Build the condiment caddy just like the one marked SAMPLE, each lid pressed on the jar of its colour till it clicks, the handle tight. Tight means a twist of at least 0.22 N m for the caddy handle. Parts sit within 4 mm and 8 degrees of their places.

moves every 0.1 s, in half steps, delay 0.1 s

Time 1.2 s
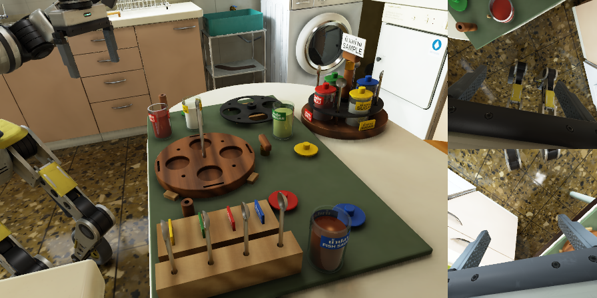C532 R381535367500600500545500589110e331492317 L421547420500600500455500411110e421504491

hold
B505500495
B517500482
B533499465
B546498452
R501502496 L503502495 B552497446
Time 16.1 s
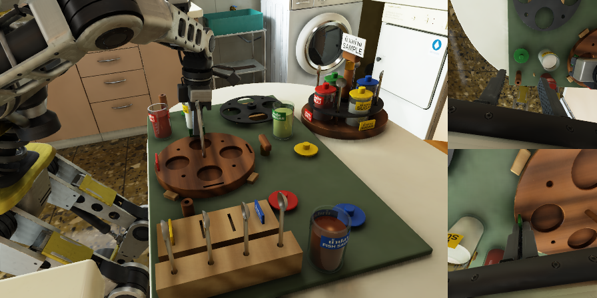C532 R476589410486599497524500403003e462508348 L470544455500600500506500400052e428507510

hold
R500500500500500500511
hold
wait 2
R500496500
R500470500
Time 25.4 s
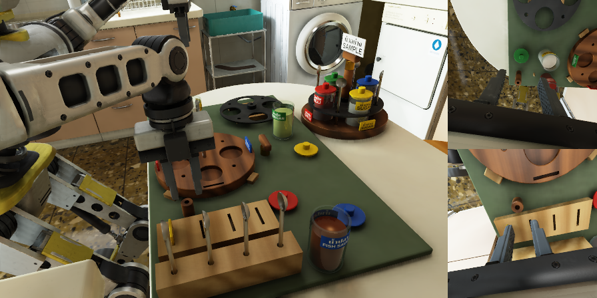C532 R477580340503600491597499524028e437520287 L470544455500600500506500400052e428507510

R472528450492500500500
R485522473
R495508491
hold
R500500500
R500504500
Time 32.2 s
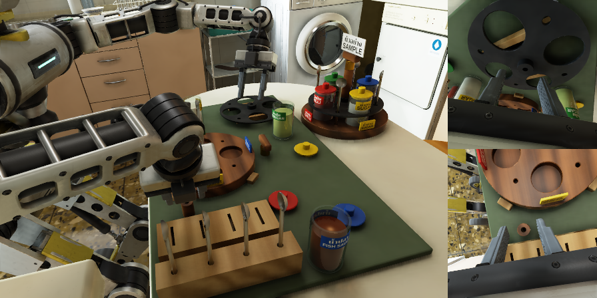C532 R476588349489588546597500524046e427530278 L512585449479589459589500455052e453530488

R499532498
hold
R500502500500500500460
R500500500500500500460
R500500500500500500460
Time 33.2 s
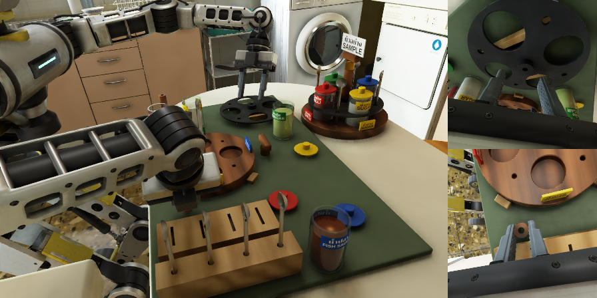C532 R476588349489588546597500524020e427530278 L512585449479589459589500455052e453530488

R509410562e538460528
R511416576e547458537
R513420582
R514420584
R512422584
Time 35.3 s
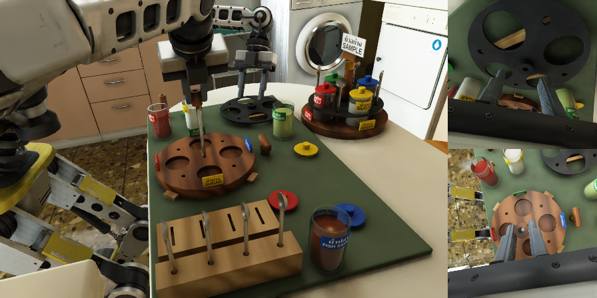C532 R482556386489588546597500524020e448512301 L512585449479589459589500455052e453530488

R500552500 L503542495
R500566500 L503534497
R500566500
R500568500
R500568500e506520500
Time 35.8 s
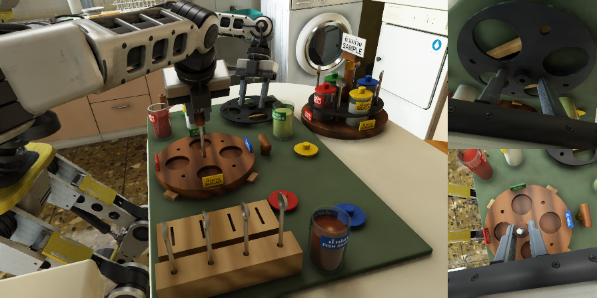C532 R482569386489588546597500524020e449517300 L512591448479589458589500455052e454533487

R500566500
R500562500
R500550500
R500534500
R500516500
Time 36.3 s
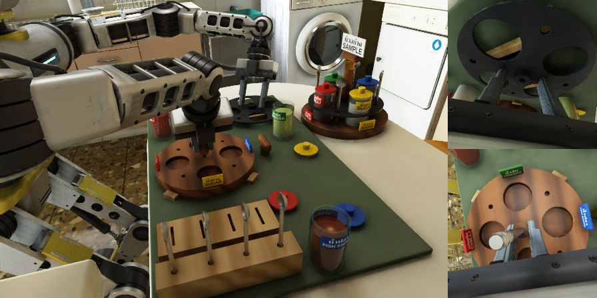C532 R482586386489588546597500524020e451524300 L512591448479589459589500455052e454533487

R499506498500500500512 L500500500498500501460
L500500500498500501460
L500500500500500500460
L500500500500500500490
R501494497 L500496500500500500490
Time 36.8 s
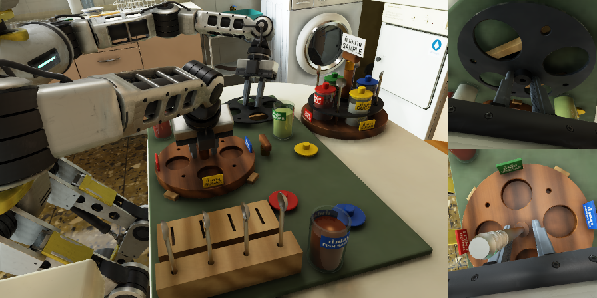C532 R482588386489588546597500524032e451525300 L512591448479588458589500455027e454533487

R507474481 L500478500500500500490
R515452460498502501500 L500454500
R532450435493512498500 L500426500
R550458419487522498540 L499408496
R565468412482528497540e482474489 L492402482
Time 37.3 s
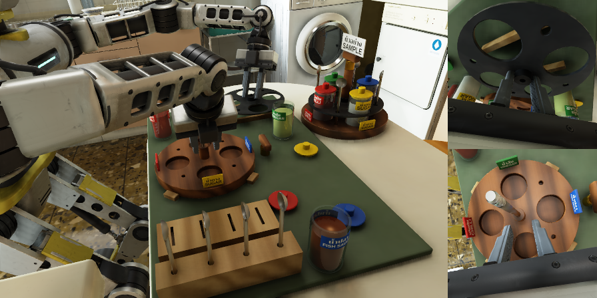C532 R485580378491589544598500520032e448522296 L512582449479588458589500455027e453529488

R570476411479532498540e489474497 L483408466
R572478410477534501540e497478505 L472424444
R572478410477534501540e503482510 L464440425
R570478411478534503514e510482518 L458456415
R570478411478536503500 L457466411
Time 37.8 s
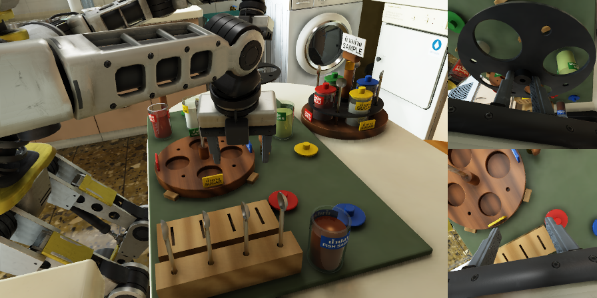C532 R504573354502596528600500491072e445516295 L507559437479588458589500455027e452518487

R570476411478534505500 L457472409e500472481
R570478411479534507500 L456472407
R567484414479534507500 L455474409
R563496419481532506500 L455474409
R546522439485522505500 L457474409
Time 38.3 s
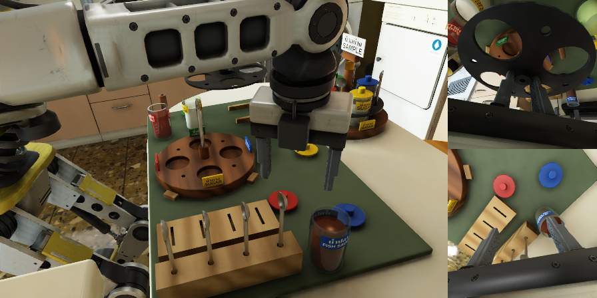C532 R522567330503600508591501459076e452514305 L495551412479588458589500455027e452511482

R528542462490514503500 L457476409500502500500
R514534483494506502500 L458484413e503478451
L463498422e505484455
L473522448e506500473
R502500499 L487538471
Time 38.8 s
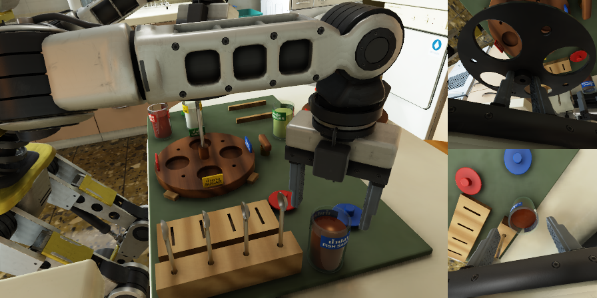C532 R529573320500600500586500448076e458519313 L483547388479589459589500454027e453506469

L494530489
L497510497
hold
hold
L502506499
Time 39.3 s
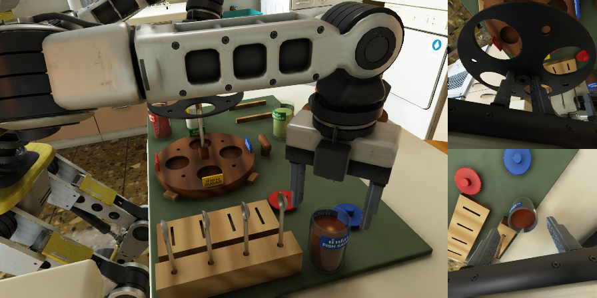C532 R530573320500600500586500449076e458519313 L481552384479588458589500454027e454507468

L502514499500498500500
L502520499
L501518502
L500512500
L500504500
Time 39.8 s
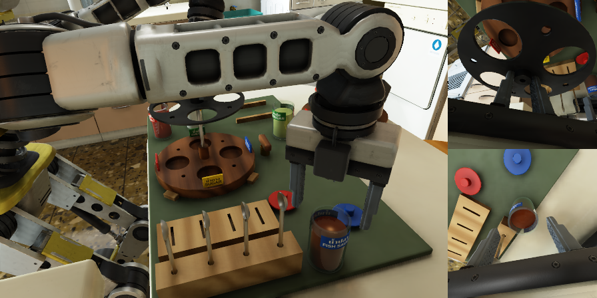C532 R530573320500600500586500449076e458519313 L481556384479588458589500455027e455509469

hold
hold
R501516502 L500524500
R503532503 L500552500
R505540503 L500566500
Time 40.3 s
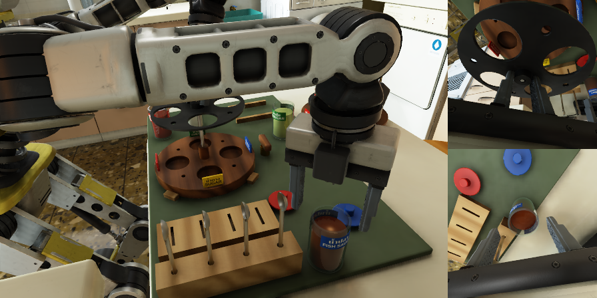C532 R530575320500600500586500449076e458519313 L481560384479588458589500455027e455510469

R505536503 L500566500
R503520501 L500566500
L500562500e506524500
R500500500 L500548500e504518501
L500532500e504514499
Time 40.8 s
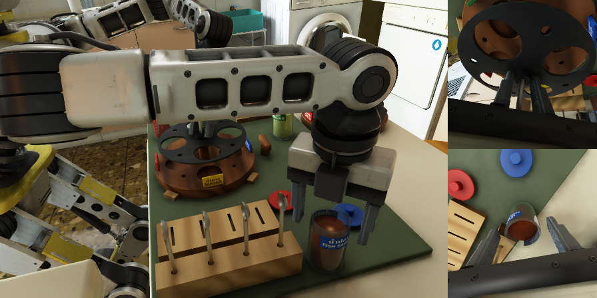C532 R530581321500600500586500449076e459523313 L481578384479588458589500455027e458518470

L500516500e502508499
R500500500500500500460 L500506500500500500511e500502500
R500498500500500500460 Le500498500
R500498500500500500460
R500500500500500500490
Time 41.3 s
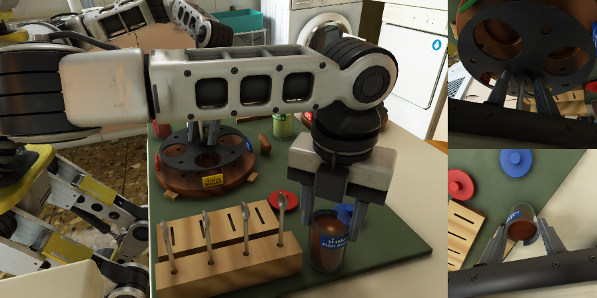C532 R531581321500600500586500449051e459522313 L481581384479588458589500455038e458520469

R500496500500500500490 L501496504
R500480500500500500490 L507476517
R498456501 L510456532502498499500
R496428508500496500500 L492456555511494494500
R490414520500488500500 L466468572522490489538
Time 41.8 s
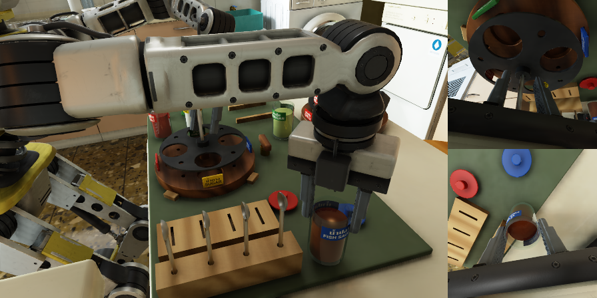C532 R530575321500600500586500449052e459521313 L483575389480589459590500456038e457518472

R476430551500468500500 L445480578529488487500
R461458577500450500500e479460488 L432488576534486487500e453424532
R455482590500440500500 L427492573538484488500
R454490592500438500500 L425492574538484488500
R454494594501438502500 L425492574538484488500
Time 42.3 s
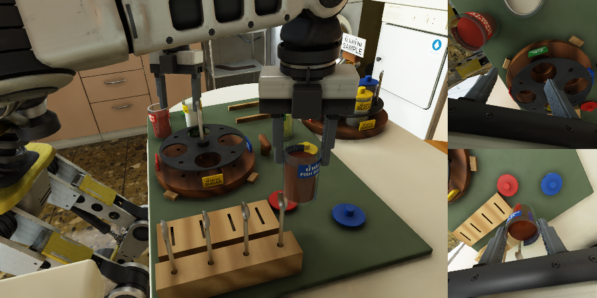C532 R522562338500600500599500486052e455511312 L466570409495599486595500468076e446500483

R453496597501438502500 L427494573537484490500
R453498597503438501500 L440508561532486494500
R454498594502438499500 L453520544524490497500
R454500594500438500500e507488529 L474516525514494498500
R452498595500438500500e512488538 L492506509
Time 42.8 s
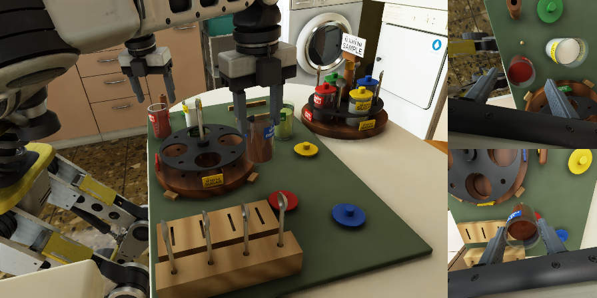C532 R509561364500600500590500544052e455508315 L450572425503599513598500479076e437488483

R454496594500438500500e513492540
R457500589500442500500e514496544
R463514575501452502500e515502539
R471524555501464502500
R486518530500480500500
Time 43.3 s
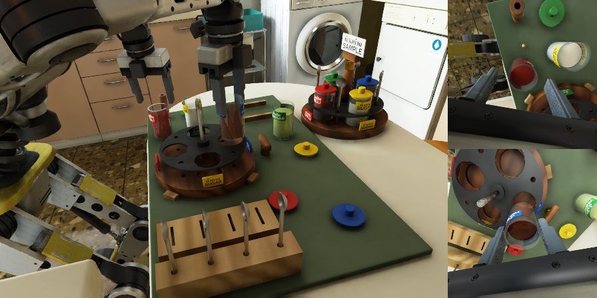C532 R498563387500600500556500583052e458506326 L450572426503599513598500480076e436488483

R497506509
hold
hold
hold
R499506498
R497516499
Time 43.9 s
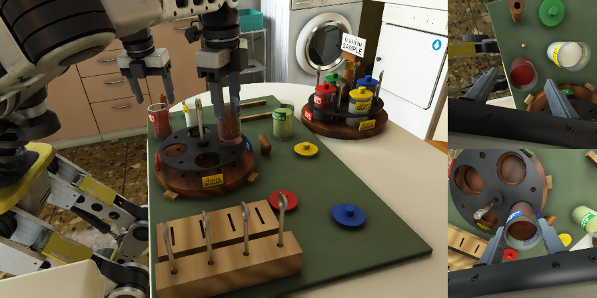C532 R497565389500600500552500586052e459507328 L450572426503599513598500480076e437488483

R497528499
R500534500
R502536499503500501500
R500536500
R500532500500500500500
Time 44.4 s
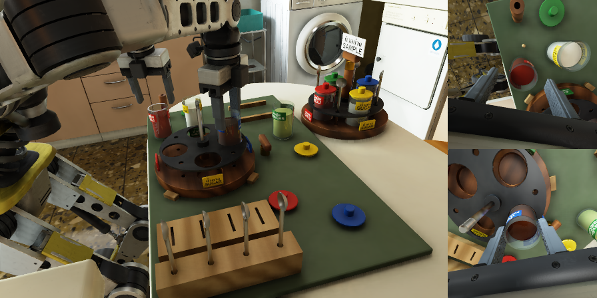C532 R497573389499600501552500586052e461511327 L450572426503599513598500480076e436488483

R500522500
R498510501
R500502500
hold
hold
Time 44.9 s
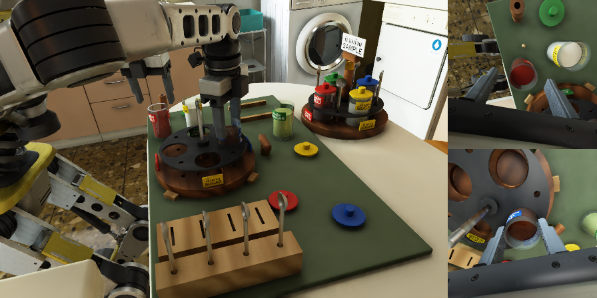C532 R496577389500600500552500586052e461513327 L450572426503599513598500480076e436488483

L499516498
L501532497e512504484
L501538497e514508483
L501534497e514510485
L502522499
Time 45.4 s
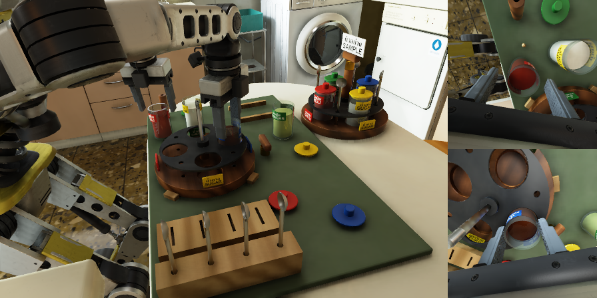C532 R496577389500600500552500586052e461513327 L450579425503599513598500480076e439489480

hold
hold
R500502500500500500510 L500498500500500500460
L500500500500500500460
L500500500500500500460
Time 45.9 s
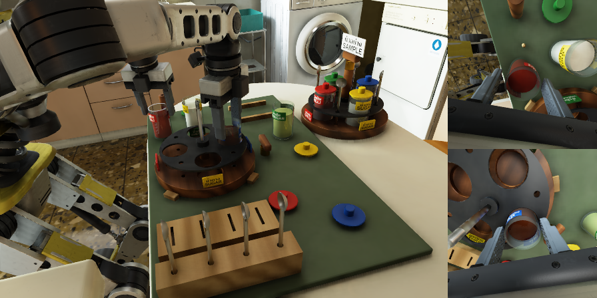C532 R496578389499600500552500586062e461513327 L450580425503599513598500480052e440490479

L500500500500500500490
R500494500 L500500500500500500490
R500464500 L500500500500500500490
R503434495 L500498500
R516444472500494500500 L500480500
R533472446500488500484e490492474 L499456498
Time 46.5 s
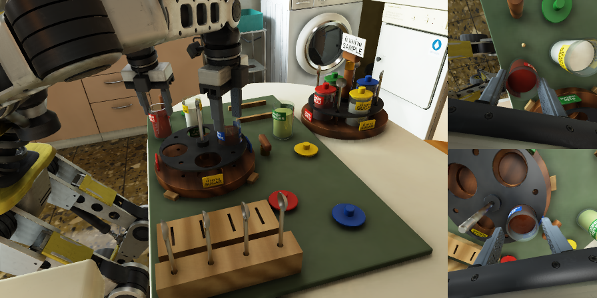C532 R497570389500600500552500586062e460511326 L450580425503599513598500480051e440490479

R544498427500486500500e492504467 L505428488500502500500
R548512420500484500500 L511414476500506500500
R551522417500484500500 L522430445502512499500
R551524417499484498500 L534460414502516499500
R549530422497484499500 L539482398500520500500e533504406
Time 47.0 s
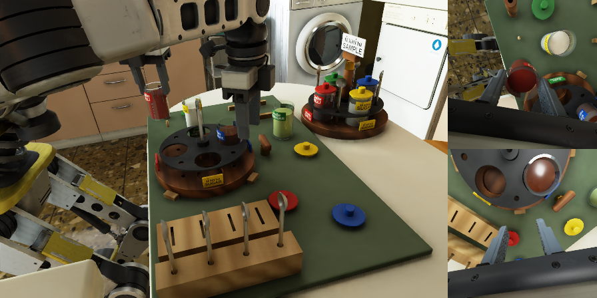C532 R508569370499600501540500592046e458513318 L453563419504599513597500475051e436485478

R543536430498486501500 L540492395498522501500e531512404
R534544443500490500500 L541496397498522501500e528520403
R528554456499492498500 L541500397500520500500
R517560474499494498500 L534514414499516498500
R508556487 L526524437499512498500
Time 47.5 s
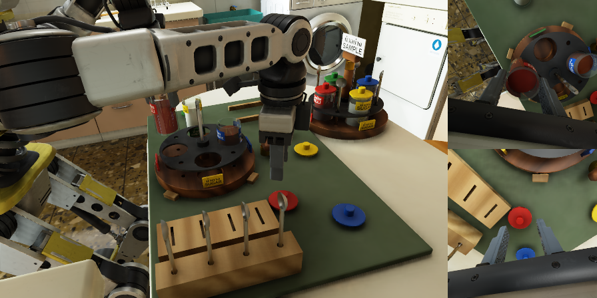C532 R519580353500600500529500596046e459520314 L464561391505599513590501457051e444489452

R503534495 L514518466499508498500
hold
hold
L501500502
hold
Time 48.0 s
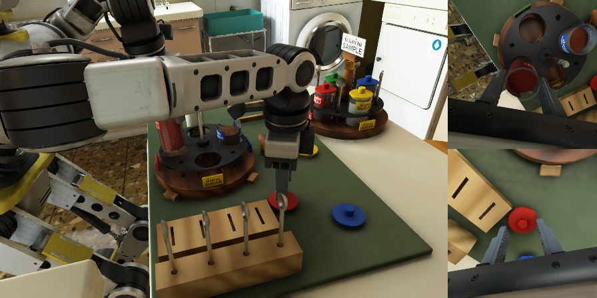C532 R520588351500600500528500596046e459524313 L467564382507599513588500452051e446493444

hold
L500506500498496501500
L502516499498492501500
L502526499
L500534500
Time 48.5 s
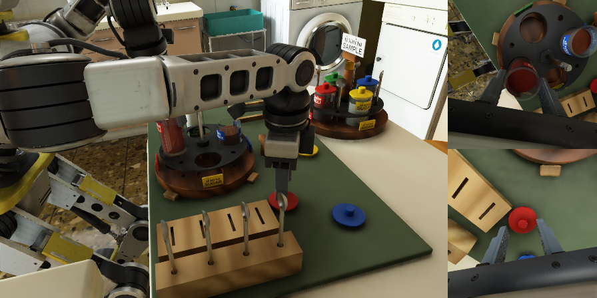C532 R520588351500600500528500596046e459524313 L468567382506599512589500455051e447494444

L498538501
L500536500
L500530500
L500522500
L500512500
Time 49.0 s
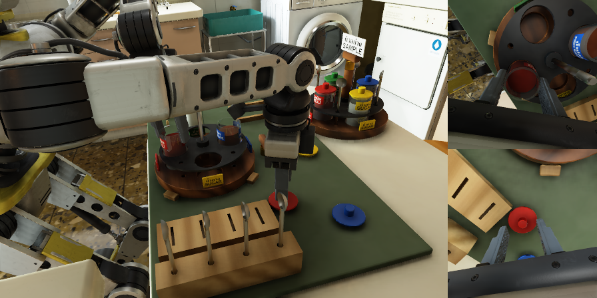C532 R520588351500600500528500596046e459524313 L467576382506599512589500455051e449498442

hold
hold
L500502500500500500511
hold
hold
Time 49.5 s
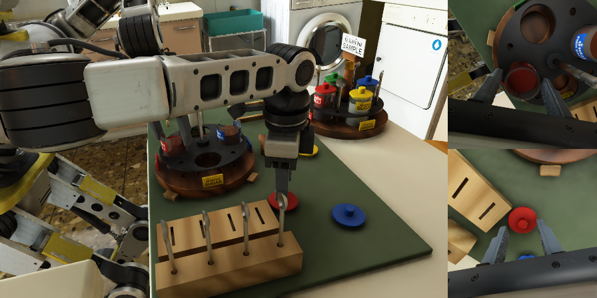C532 R520588351500600500528500596046e459524313 L467577382506599512589500455062e450498442

hold
L500480500e492486502
L500446500e485474507
L500414500e480466510
L500398500e476464512
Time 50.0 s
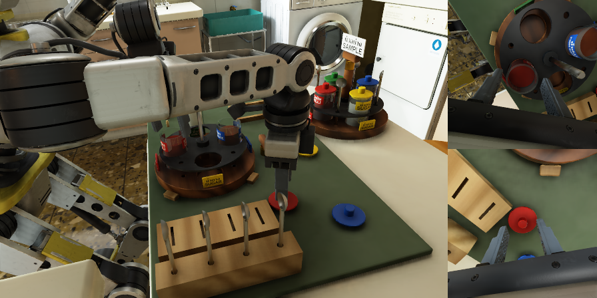C532 R520588351500600500528500596046e459524313 L467569382506599512589500455062e448496443

L515402508500504500500e481472512
L540420521502510499500e490486514
L566452536504516499500e505502515
L586488546506520498500e516516516
L593518550505522496514
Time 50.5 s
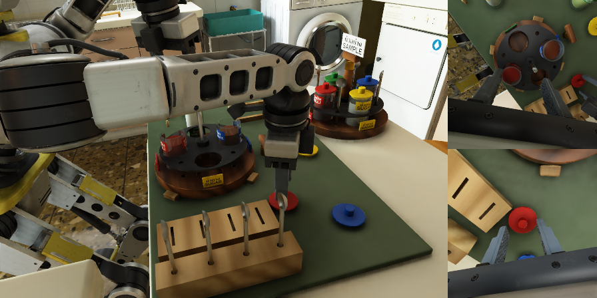C532 R520588351500600500528500596046e459524313 L478549388508599513585500447062e445490447

L595532550507522496500
L593534550506522494500
L593536548505522494500
L593536548505522494500
L595536550505522494500
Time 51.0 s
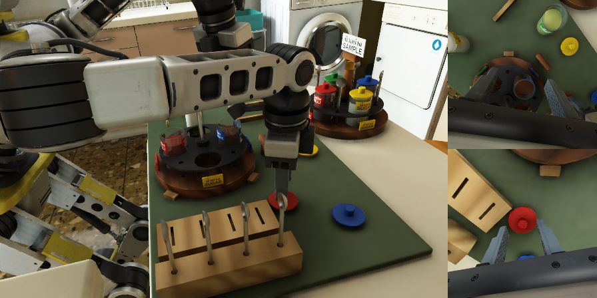C532 R520588351500600500528500596046e459524313 L503558401515598515572500431076e451499451

L595536548505522494500
L593536548505522494500
L582540541503520495500
L565546532503516495500
L540538519503510495500
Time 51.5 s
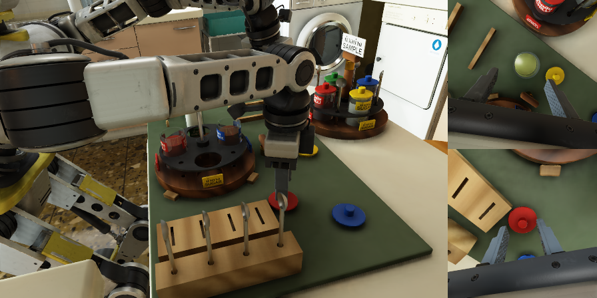C532 R520588351500600500528500596046e459524313 L527568414521597515557500418076e457513449

L516518505
L504502501499502498500
hold
hold
L501516497
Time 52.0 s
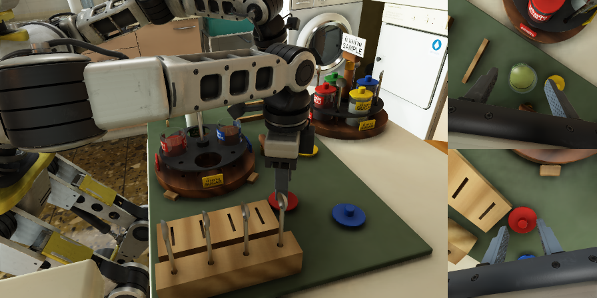C532 R520588351500600500528500596046e459524313 L530572416523596515554500416076e458517449

L501532496
L501540496
L501534497
L499522498
L499508498500500500460
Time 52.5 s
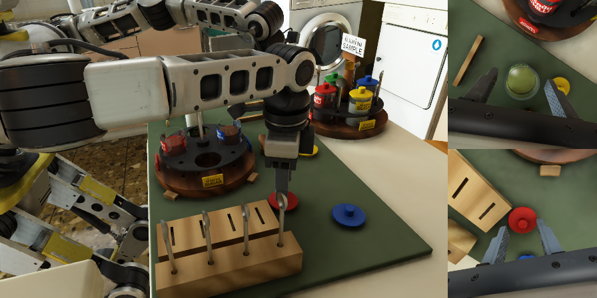C532 R520588351500600500528500596046e459524313 L531580415523596515554500416076e459520448

L500500500500500500460
L500500500500500500460
L500500500500500500490
L500496500500500500490
L500480500500500500490
L498456501
